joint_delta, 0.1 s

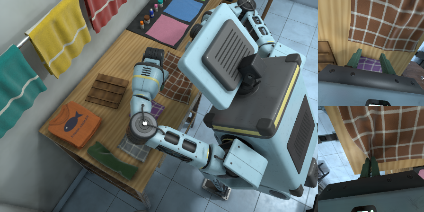R joints 136 48 -85 124 101 -96 -17, 433 -190 836, -1 0 -100, 100 7 -1, 4. L joints 145 18 -95 91 107 -90 -18, 527 41 867, 0 -1 -100, -100 1 0, 54. Torso joints 231. Base. Camera 180 563 1811, 26 -40 -88, -86 -51 -2

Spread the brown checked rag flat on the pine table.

R487499494497483507496501
